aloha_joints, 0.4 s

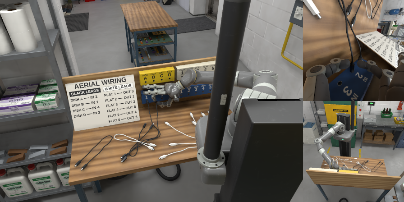R joints 33 104 77 91 -71 46 -77, 585 367 87, -9 79 -60, -13 59 80, 18, tips 0 -21 158, 30 124 157, 0 20 160, -30 124 158. Torso joints 883. Base. Camera -558 301 944, 80 7 -59, 5 -100 -4
[0.575, 1.813, 1.343, 1.594, -1.238, 0.806, -1.337, 0.12, 0.000, -0.021, 0.158, 0.030, 0.124, 0.157, 0.000, 0.020, 0.160, -0.030, 0.124, 0.158, 0.883, 0.000, 0.000, 0.000]

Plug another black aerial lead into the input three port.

[0.650, 1.746, 1.321, 1.713, -1.268, 0.797, -1.257, 0.11, 0.000, -0.022, 0.158, 0.030, 0.124, 0.157, 0.000, 0.019, 0.160, -0.030, 0.124, 0.157, 0.882, 0.000, 0.000, 0.000]
